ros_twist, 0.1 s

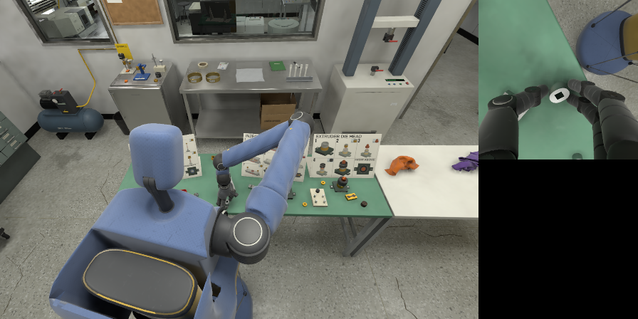R 476 -9 805, 1 -1 -100, -93 37 -1, 34, tips 0 -30 176, 15 27 178, -15 27 178. Base. Camera -201 -302 2012, 64 19 -74, 25 -97 -3

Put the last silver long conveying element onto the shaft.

twist: {linear: {x: 0.000, y: 0.000, z: 0.000}, angular: {x: 0.00, y: 0.00, z: 0.00}}
gripper: {position: 0.026}
thumb: {thumb_x: 0.000, thumb_y: 0.013, thumb_z: 0.000}
index: {index_x: 0.000, index_y: -0.015, index_z: 0.000}
middle: {middle_x: 0.000, middle_y: -0.014, middle_z: 0.000}
cmd_vel: {linear: {x: 0.000, y: 0.000}, angular: {z: 0.00}}
